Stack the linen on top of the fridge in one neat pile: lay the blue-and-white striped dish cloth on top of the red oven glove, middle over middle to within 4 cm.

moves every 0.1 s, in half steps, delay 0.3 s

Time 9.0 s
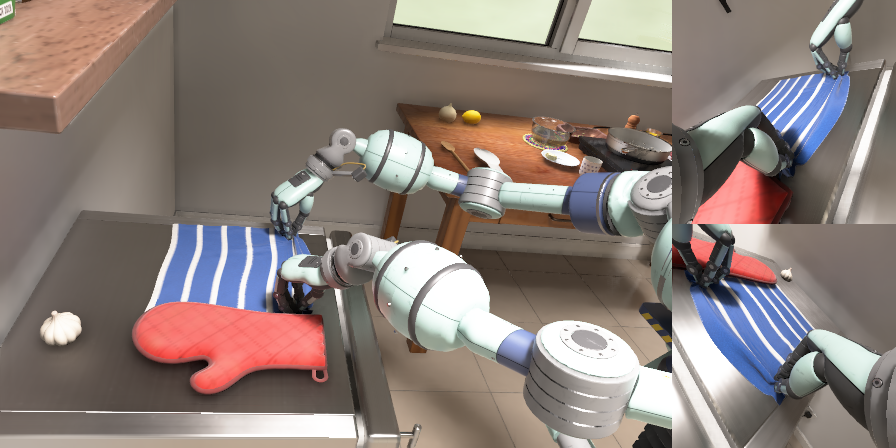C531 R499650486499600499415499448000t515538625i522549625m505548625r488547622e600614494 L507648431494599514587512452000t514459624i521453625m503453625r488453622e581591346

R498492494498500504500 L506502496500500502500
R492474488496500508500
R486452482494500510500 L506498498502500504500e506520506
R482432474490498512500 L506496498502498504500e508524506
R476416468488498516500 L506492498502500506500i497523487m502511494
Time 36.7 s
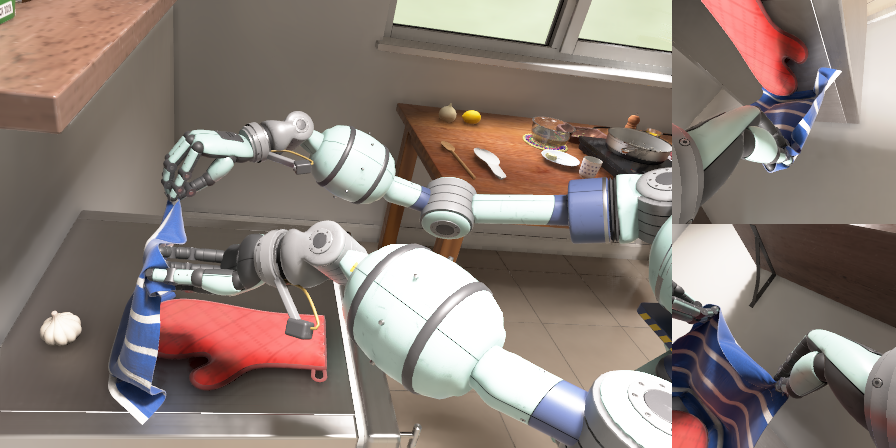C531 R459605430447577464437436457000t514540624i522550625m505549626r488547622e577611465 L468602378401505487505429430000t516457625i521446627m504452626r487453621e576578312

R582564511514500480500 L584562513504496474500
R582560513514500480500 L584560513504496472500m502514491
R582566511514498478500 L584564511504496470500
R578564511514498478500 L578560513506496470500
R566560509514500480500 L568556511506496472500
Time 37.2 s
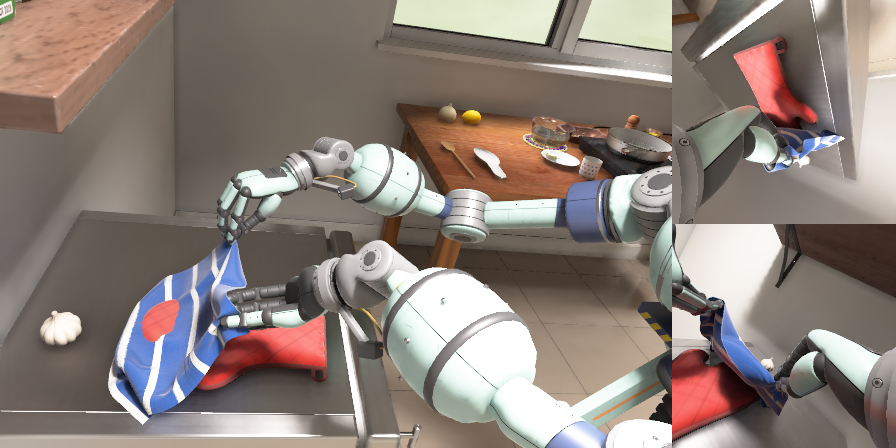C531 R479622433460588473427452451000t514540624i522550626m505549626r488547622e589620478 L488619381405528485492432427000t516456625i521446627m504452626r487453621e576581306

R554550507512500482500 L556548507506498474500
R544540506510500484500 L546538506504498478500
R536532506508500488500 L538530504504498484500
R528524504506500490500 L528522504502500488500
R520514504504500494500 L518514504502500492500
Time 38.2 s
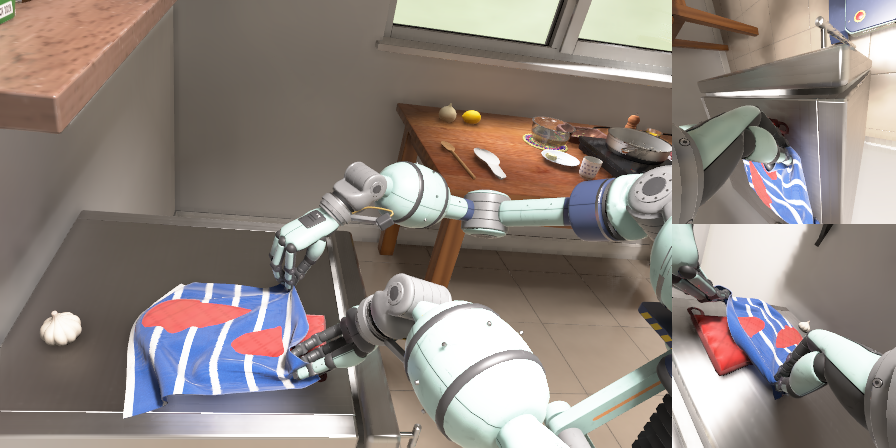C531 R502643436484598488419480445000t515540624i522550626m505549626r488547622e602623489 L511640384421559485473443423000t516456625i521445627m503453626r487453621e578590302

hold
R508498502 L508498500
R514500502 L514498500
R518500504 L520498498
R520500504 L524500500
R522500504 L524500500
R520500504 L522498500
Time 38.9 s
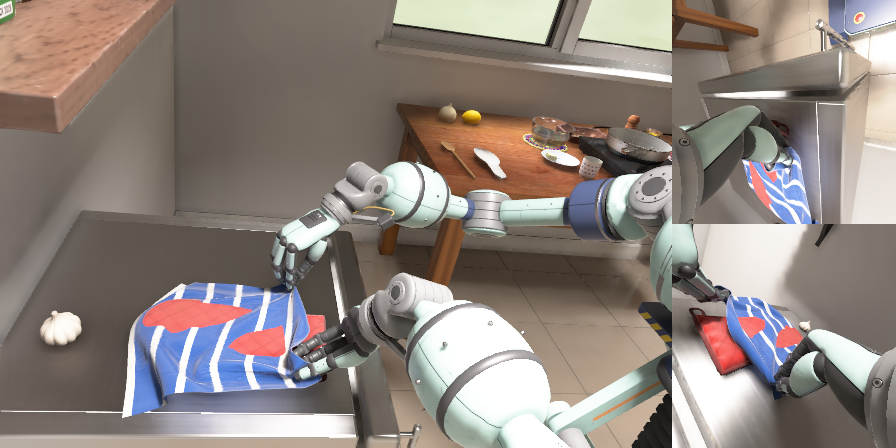C531 R503644436484598488419480445000t515540624i522550626m505549626r488547622e603624490 L512640384421559485473443423000t516456625i521445627m503453626r487453621e578590302

R516500502 L518498500
R514500502 L514500500
L510500500
L506498500
hold
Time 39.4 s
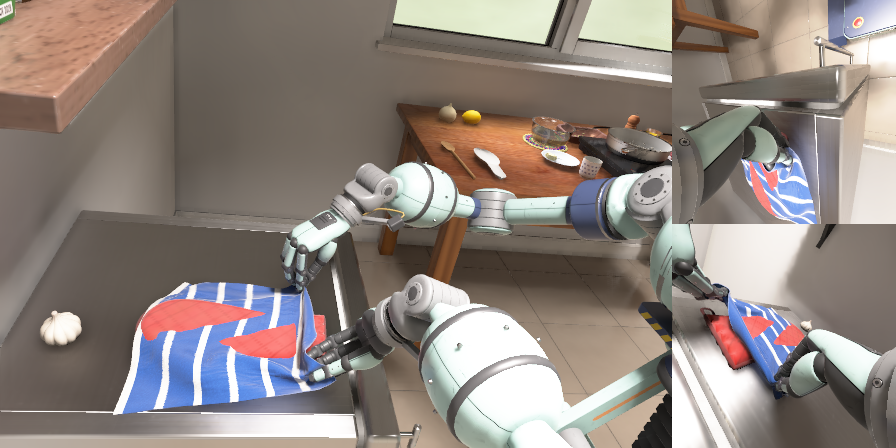C531 R508644437484598488419480445000t515540624i522550626m505549626r488547622e607624492 L517640384421559485473443423000t516456625i521445627m503453626r487453621e578591300

hold
hold
R504498502500500502500t506541476i496474486r500501500 Lt506455474m502513492
Rt504529485i498484492m500495495r499507500 Lt504468484i498518491m501505495r500494501
Rt501502497i499505499m499511499r499516501 Lt500498497i500497499m500487501r500488501
Rt501482500i500520500m499518500r499526502 Lt500518499i500487499m500480499r499481501
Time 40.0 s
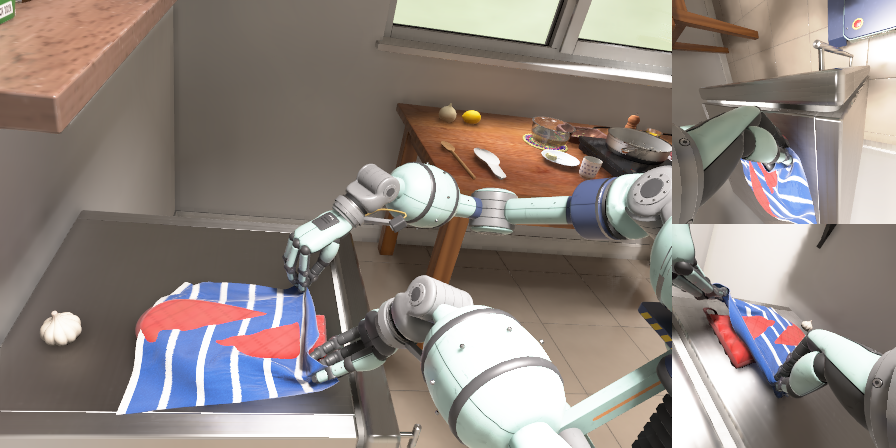C531 R508644437484598488419480445000t515540624i522550626m505549626r488547622e607624493 L518640384421559484473443423000t516456625i521445627m503453626r487453621e578591300

Rt502478501i501521500m500522500r500517500 Lt500523500i501483500m501481500r500481500
Rt502477501i501520499m500516500r501508498 Lt500525500i500485499m501485499
Rt500491501i500508500m500508500r501504498 Lt499511500i500494499m501493500
Rt500498500i500501500m500501500 Li500500499m500498500
Rt500502500 Lt500499500
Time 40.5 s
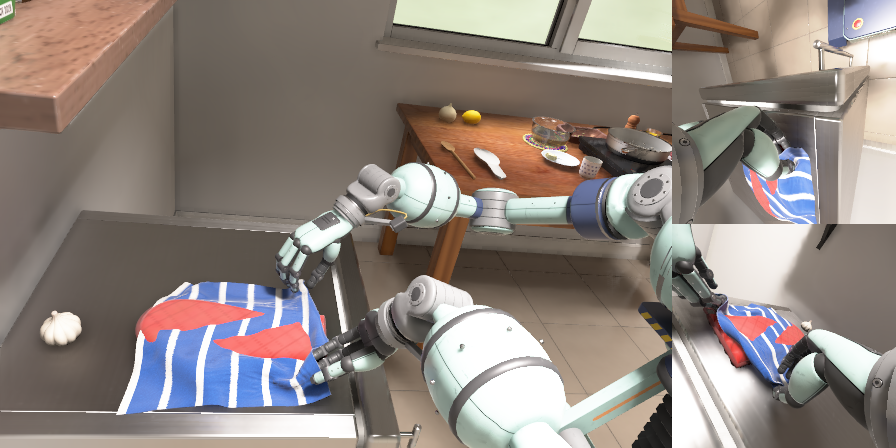C531 R509644437483598488419479445034t515522624i521571625m504571625r487570622e608624493 L518640384421559484473443423030t515475625i521429626m504431625r487431622e578591300

L504496500
hold
R502496500
hold
hold
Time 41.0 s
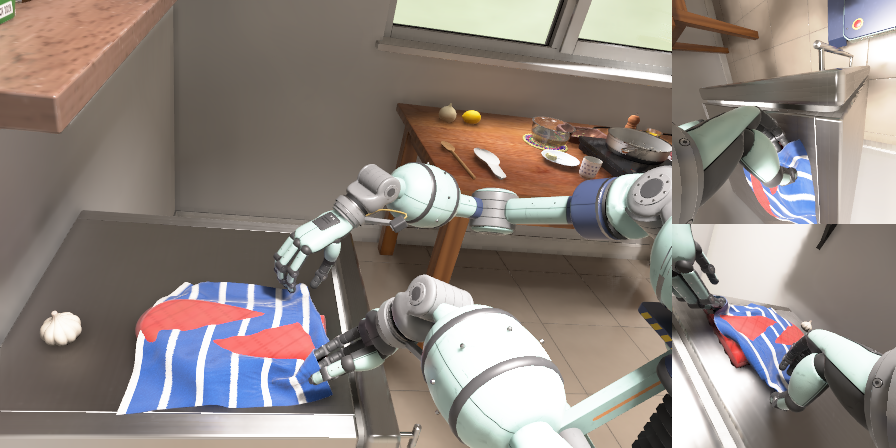C531 R509644437483598488419479445036t516521624i521572625m504572625r487573621e608624493 L518640384421559484472443423034t515478624i521429625m504429625r487429622e578591300

R504496502 L506496500
R504484502 L516490498
R504470502 L528484496e500490494
R504454502 L540476492e502488486
R506442506 L550464486
R510426518 L560444479
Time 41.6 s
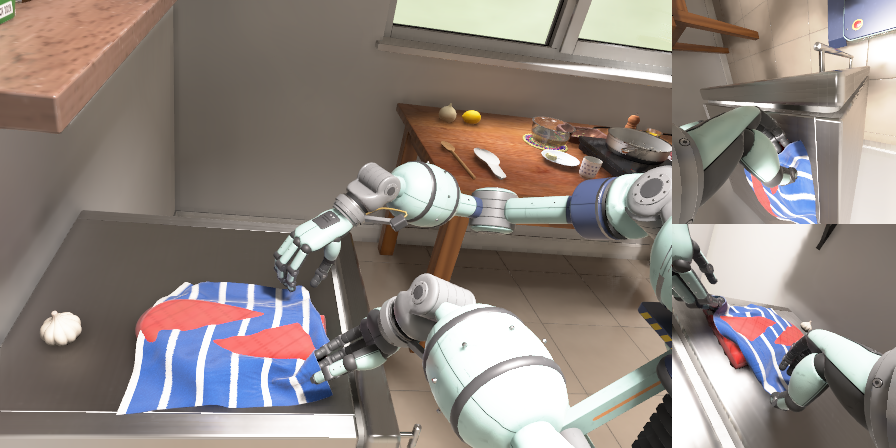C531 R508642437483598488419479445036t516521624i521572625m504572625r487573621e607622493 L520639383421559484473443423034t515478624i521429625m504429625r487429622e578589298

R514418530 L562424475
R518416546 L554410475
R521420556 L542406478
R519436556 L528414482
R514452548 L518430488
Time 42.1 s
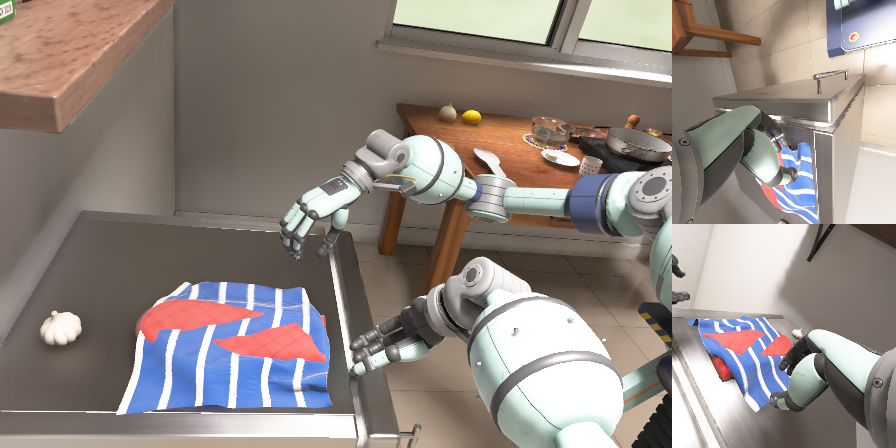C531 R510624441483598488419479445036t516521624i521572625m504572625r487573621e605614497 L534625378420559485473443423033t515478624i521429625m504429625r487429622e580580289

R512464538 L510450492
R510474528 L506464494
R506486514 L504480496
R504496504
R504500502
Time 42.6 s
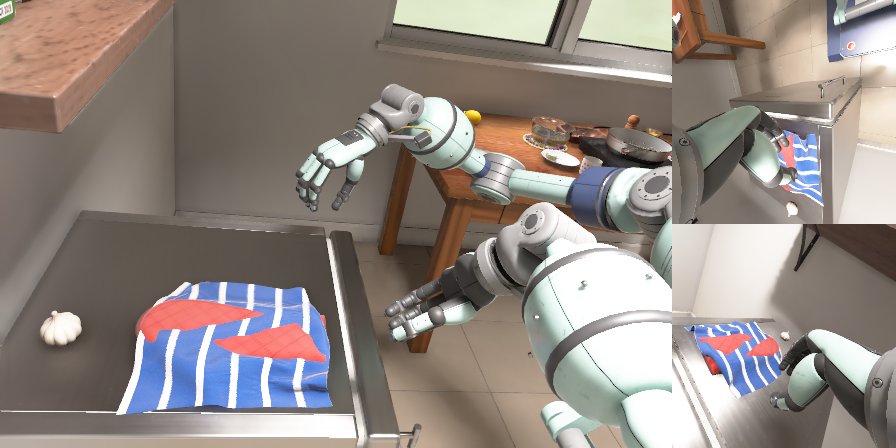C531 R514610454483598488419479445036t516521624i521572625m504572625r487573621e608607502 L539607374421559485472442423033t515478624i521429625m504429625r487429622e582571286

hold
hold
L504498502
R504500502
L504498502
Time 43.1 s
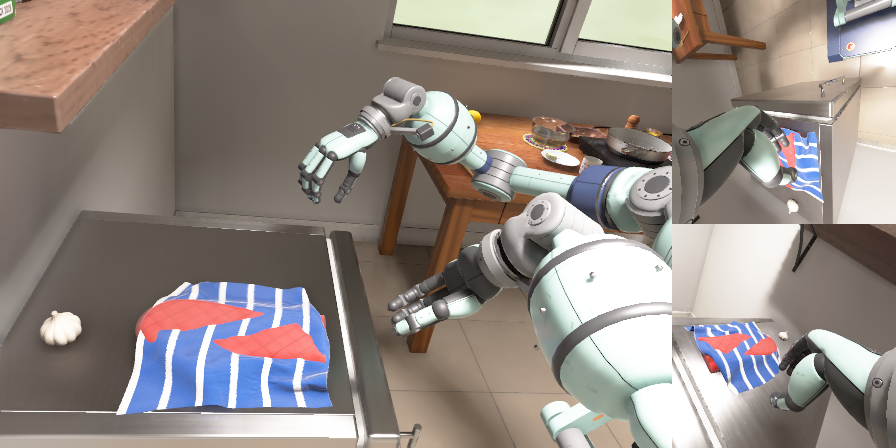C531 R514609455483598488419479445036t516521624i521572625m504572625r487573621e608607503 L539605373421559484473442423033t515478624i521429625m504429625r487429622e582571286

R504500502
R504500502
hold
hold
hold
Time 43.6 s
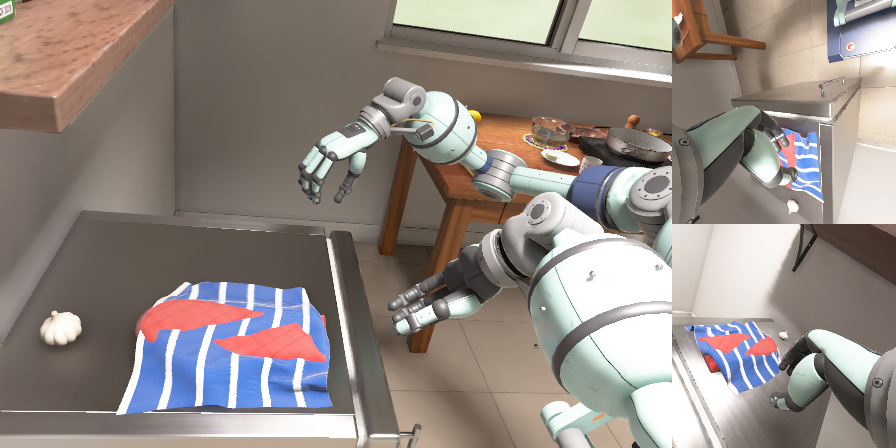C531 R514609455483598488419479445036t516521624i521572625m504572625r487573621e608607503 L539605373421559484473442423033t515478624i521429625m504429625r487429622e582570286

done
